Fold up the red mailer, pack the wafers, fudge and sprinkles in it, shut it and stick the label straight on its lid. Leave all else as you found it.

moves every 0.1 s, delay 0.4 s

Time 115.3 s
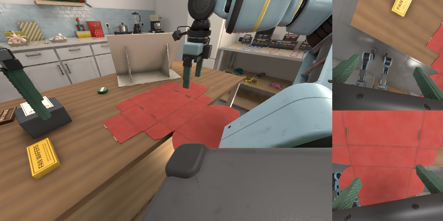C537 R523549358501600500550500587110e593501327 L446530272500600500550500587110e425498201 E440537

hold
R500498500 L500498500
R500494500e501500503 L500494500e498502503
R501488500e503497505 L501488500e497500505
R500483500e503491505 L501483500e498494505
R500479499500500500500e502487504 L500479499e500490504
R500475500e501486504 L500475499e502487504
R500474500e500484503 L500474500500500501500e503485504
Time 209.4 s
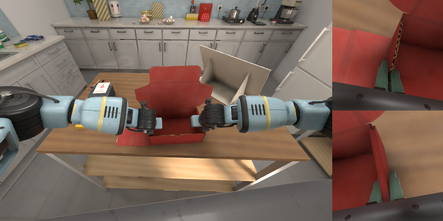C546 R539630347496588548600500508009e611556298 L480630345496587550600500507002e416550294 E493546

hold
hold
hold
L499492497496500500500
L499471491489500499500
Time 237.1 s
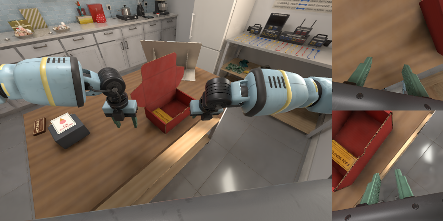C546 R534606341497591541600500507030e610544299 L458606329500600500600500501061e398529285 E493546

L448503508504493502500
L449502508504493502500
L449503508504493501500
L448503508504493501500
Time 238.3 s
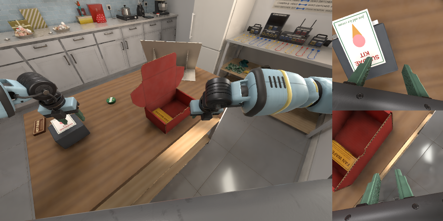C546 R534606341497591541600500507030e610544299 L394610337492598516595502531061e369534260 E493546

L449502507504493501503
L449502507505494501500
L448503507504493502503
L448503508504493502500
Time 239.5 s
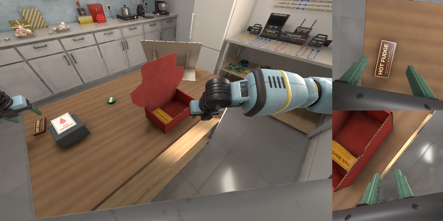C546 R534606341497591541600500507030e610544299 L332613346481594528583500556078e368545259 E493546

L494541504500499500484
L495545503
L498536502500500500476
L500521500
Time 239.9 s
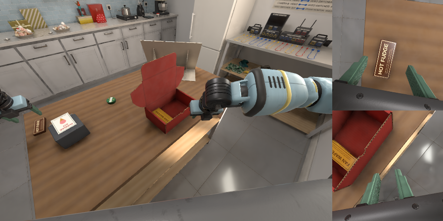C546 R534606341497591541600500507030e610544299 L332613346480594529583500556078e368544259 E493546

L500508500
hold
hold
hold
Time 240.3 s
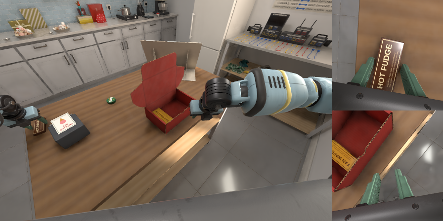C546 R534606341497591541600500507030e610544299 L331631347481594528582500557054e373555265 E493546

L500500500500500500489
hold
hold
hold
L500491500e497490498
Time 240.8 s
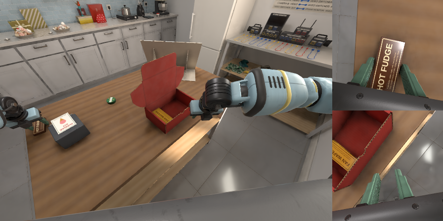C546 R534606341497591541600500507030e610544299 L330632347480594528582500557054e374556266 E493546

L500474500500500500495
L500461500
L500458499
L500469499
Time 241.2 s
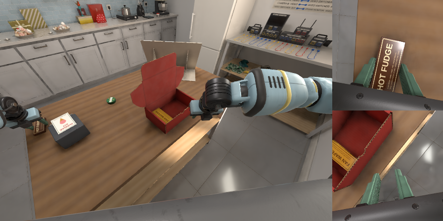C546 R534606341497591541600500507030e610544299 L330632347481594528582500557048e374556266 E493546

L500485500
hold
hold
hold
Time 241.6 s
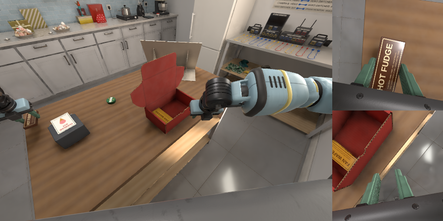C546 R534606341497591541600500507030e610544299 L330616347480594528582500557048e370547262 E493546

L516493495
L533486490
L541482486
L545482485
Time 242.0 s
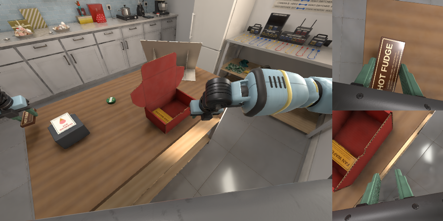C546 R534606341497591541600500507030e610544299 L331614347481594528582500557048e370545261 E493546

L548482484e492484481
L549483484
L550484484
L550487483
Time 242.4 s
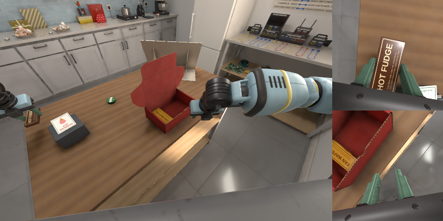C546 R534606341497591541600500507030e610544299 L344608342480594529582500557048e365539254 E493546

L551488483
L551489483e501491499
L551491483e503490503
L551494482e505490507
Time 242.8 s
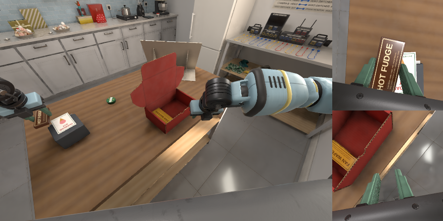C546 R534606341497591541600500507030e610544299 L366601336480594529582500557048e362534246 E493546

L551495482
L551497482
L552498482
L552497481
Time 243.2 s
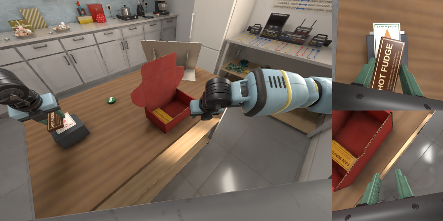C546 R534606341497591541600500507030e610544299 L385597329480594529582500557048e363531246 E493546

L551497481e517487523
L551497482500500499500e520486525
L551498482e526488529
L550498482e529489530
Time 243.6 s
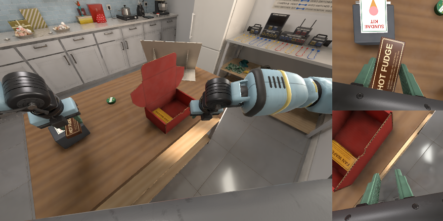C546 R534606341497591541600500507030e610544299 L411595320480594528582501557048e366527252 E493546

L539497487
L518499493
hold
L499500500
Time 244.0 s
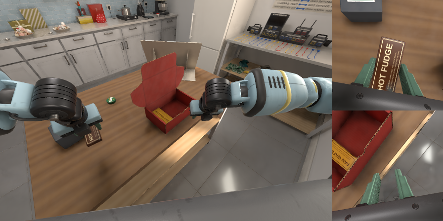C546 R534606341497591540600500507030e610544299 L430594313480594528582500557048e375522264 E493546

hold
B500499500
B501497502
B503493504
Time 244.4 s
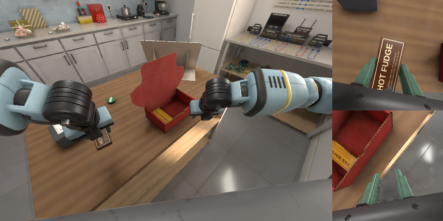C546 R534606341497591541600500507030e610544299 L441593310481594528582500557048e382519270 E493546

B505489507
B507486509
B508483510
B510480512
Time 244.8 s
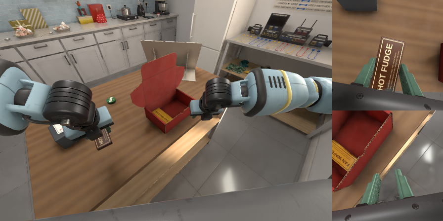C546 R534606341497591541600500507030e610544299 L441593310481594529582500557048e382520270 E493546

B511477514
B512475516
B513472518
B515470519
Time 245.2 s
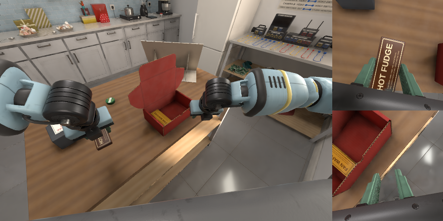C546 R534606341497591541600500507030e610544299 L441593310481594528582500557048e382519270 E493546

B516468520
B516466521
B517464523
B518463523
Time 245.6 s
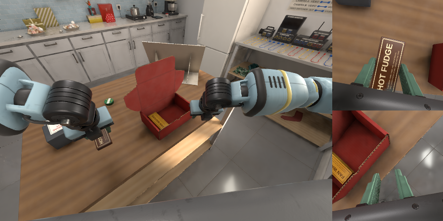C546 R534606341497591541600500507030e609544297 L441593310481594529582500557048e381520270 E493546

B518463523
B518462524
B518462524
B519462524
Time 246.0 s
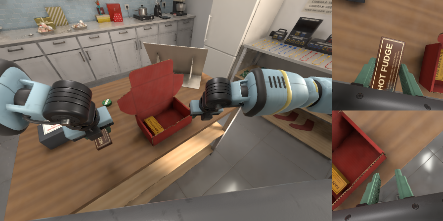C546 R534606341497591541600500507030e609544297 L441593310481594529582500557048e380520270 E493546

B518463524
B518463523
B517464522
B517466521
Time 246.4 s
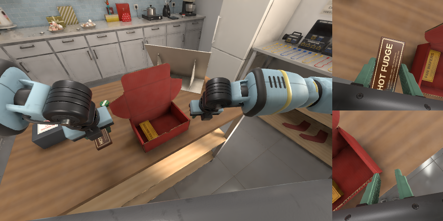C546 R534606341497591541600500507030e609544297 L441593310481594529582500557048e380519270 E493546

B516468521
B515469520
B513471518
B512474516
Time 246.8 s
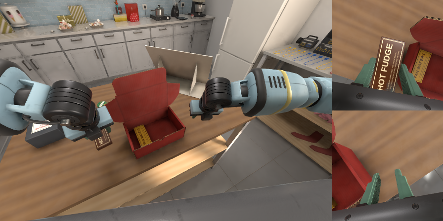C546 R534606341497591541600500507030e610544299 L441593310481594528582500557048e382519270 E493546

B511477514
B510480513
B508483511
B506486509
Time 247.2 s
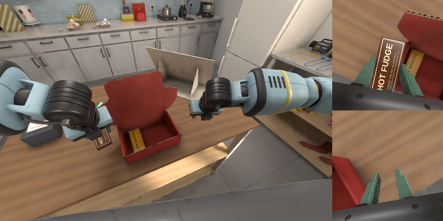C546 R534606341497591541600500507030e609544298 L440593310481594528582500557048e380519269 E493546

B505489506
B504492504
B502496503
hold
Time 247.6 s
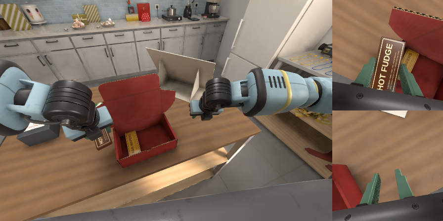C546 R534606341497591541600500507030e610544299 L441593310481594528582500557048e382519269 E493546

hold
hold
hold
hold
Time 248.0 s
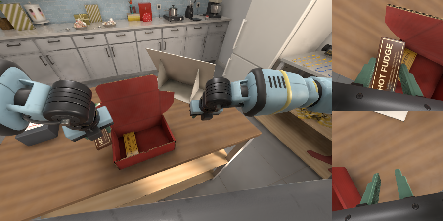C546 R534606341497591541600500507030e610544299 L440593310480594528582500557048e381519269 E493546

L517504508496503498500
L533508515491506496500
L540509519490508495500
L540509519490508494500
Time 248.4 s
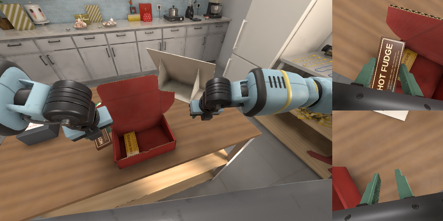C546 R534606341497591541600500507030e610544299 L441593310481594528582500557048e382519270 E493546

L539508518490507494500
L539508518490507494500e532511522
L539509518490508495500e534512521
L537508517491507495500e532514518
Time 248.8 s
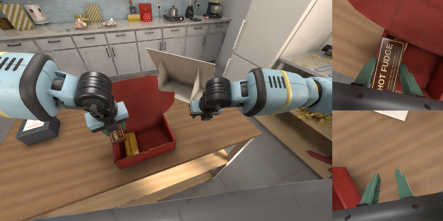C546 R534606341497591541600500507030e610544299 L454597316488598518587501549048e390522278 E493546

L523505510495504497500
hold
L499499500500500499500
hold
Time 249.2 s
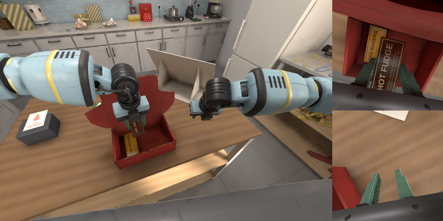C546 R534606341497591541600500507030e610544299 L469600324497600504592501540048e404527288 E493546

L500500500
L500503500
L500517500
L500532500
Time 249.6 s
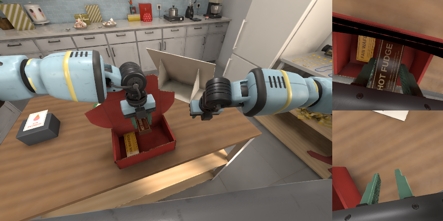C546 R534606341497591541600500507030e610544299 L475601326500600500593500537048e409530291 E493546

L499540500
L500539500
L500533500
L500527500
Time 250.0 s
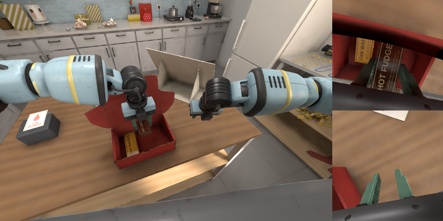C546 R534606341497591541600500507030e610544299 L475606326500600499593500537048e409531291 E493546

L500521500
L500517499
L500515500
L500516499500500500510e504506501
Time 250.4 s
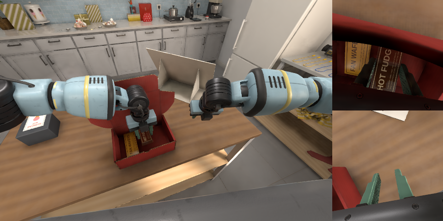C546 R534606341497591541600500507030e610544299 L475622326500600500593500537048e410541293 E493546

L499512500500500500509
hold
hold
hold
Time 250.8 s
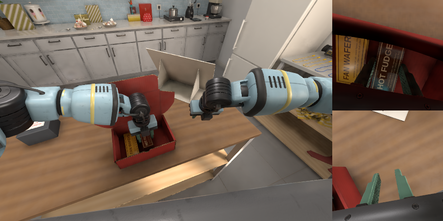C546 R534606341497591541600500507030e610544299 L475630327500600500593500537048e411546293 E493546

hold
hold
L500478500
L500456500
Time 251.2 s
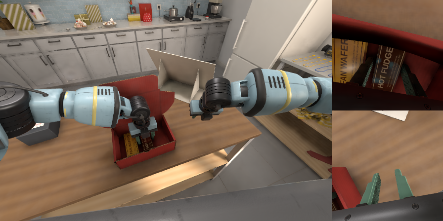C546 R534606341497591541600500507030e610544299 L475632327500600500593500537057e412547293 E493546

L500448500
L498451499
L486456499502500501500
L473463497504500502500e475473485
L462470495506500502500e468476480
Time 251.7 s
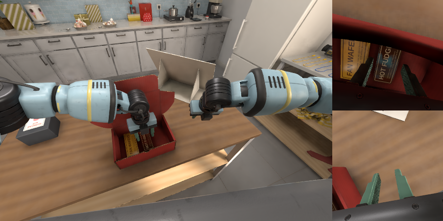C546 R534606341497591541600500507030e610544299 L475622327500600501593500537057e410541293 E493546

L457474495507501503500
L455475495507501503500
L456475495507501503500
L456475495507500503500
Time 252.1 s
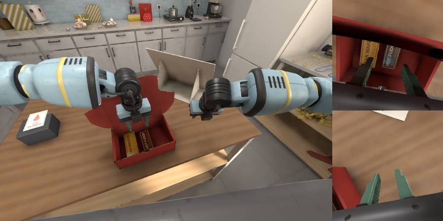C546 R534606341497591541600500507030e610544299 L469603325499600504593500537057e403530288 E493546

L455474495507500503500e467490465
L455475495507501503500e471492465
L456476496507501503500e472495464
L454479500508500504500
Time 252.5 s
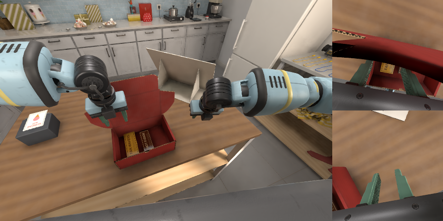C546 R534606341497591541600500507030e610544299 L450591323495599515594500535057e387523276 E493546

L453481507509500504504
L455491517508501503500
L459501527507501503505
L468512535505500502500
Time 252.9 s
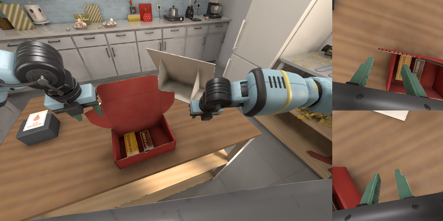C546 R534606341497591540600500507030e610544299 L430580321491596526594500535057e374520260 E493546

L478521540503500501504e506505514
L486526542502500501500e512504523
L491527542502500501504e514509527
L493529542e516512529
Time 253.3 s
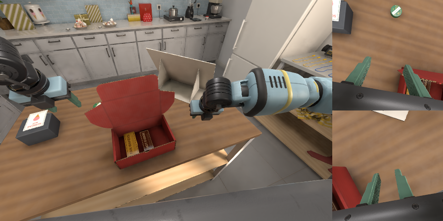C546 R534606341497591541600500507030e610544299 L412575326487592537594500534066e366524250 E493546

L493530542501500501504
L493529543502500501500
L494528543502500500504
L494529542502500500500
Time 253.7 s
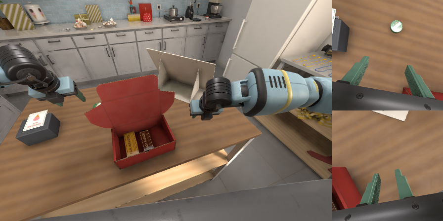C546 R534606341497591541600500507030e610544299 L402586345486590540594500534074e370527258 E493546

L494529542502500501504
L494528541502500501500
L495526539
L498518525502500500500
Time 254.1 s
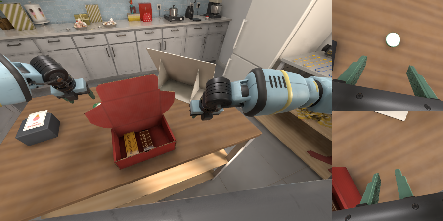C546 R534606341497591541600500507030e610544299 L399598363485590542594500534082e378534271 E493546

L501507510
L501500502501500500500
hold
L501502500
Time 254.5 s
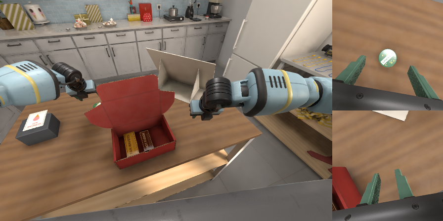C546 R534606341497591541600500507030e610544299 L395610381484589543594501534086e391544283 E493546

L501517502
L499536504500500500484
L499544503
L500538502500500500486
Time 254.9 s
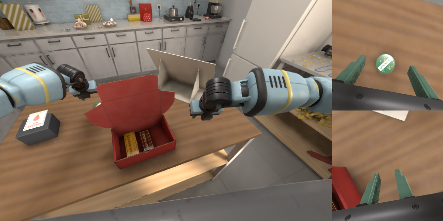C546 R534606341497591541600500507030e610544299 L395612383484588544594500534086e394546285 E493546

L500524500
L500510500
hold
L501500500
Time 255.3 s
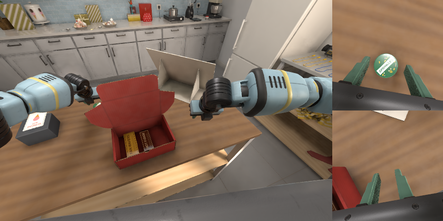C546 R534606341497591541600500507030e610544299 L395622384484588544594500534070e398554286 E493546

L500500500500500500489
L500500500
hold
hold
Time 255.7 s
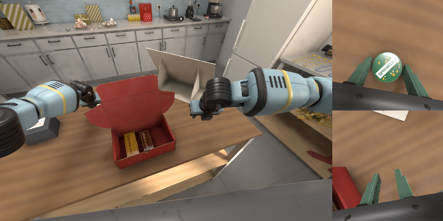C546 R534606341497591541600500507030e610544299 L395631385484588544594500534062e400558287 E493546

L500499500500500500496
L500486500
L500469500
L500460500
L500461499
L500474500e496482498
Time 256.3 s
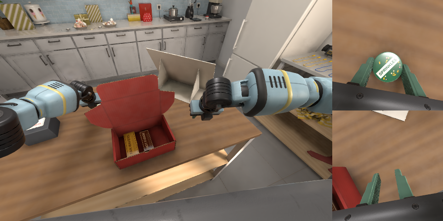C546 R534606341497591541600500507030e610544299 L395631384484588544594500534055e400558287 E493546

L499490501
hold
hold
R500500481493492499500 L502494477498487496500
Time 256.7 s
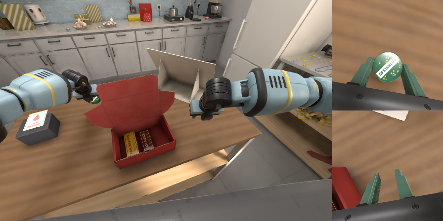C546 R534606341497591541600500507030e610544299 L395616384484588544594500534055e396549286 E493546

R501500462487483497500 L504489455496473491500
R501500455485480497500 L504486446496468490500
R501501458485482497500 L504488446495468490500
R501501475490489498500 L504488447494467490500
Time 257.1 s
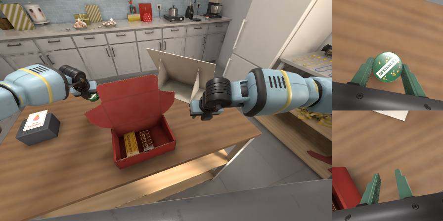C546 R534606341497591541600500507030e610544299 L395614385484588544594500534055e396547286 E493546

R500500492 L506488447494467489500
R500500498499499500500 L507488449494468489500
L509488451495468490500e483490479
L511489453495467490500e485492480
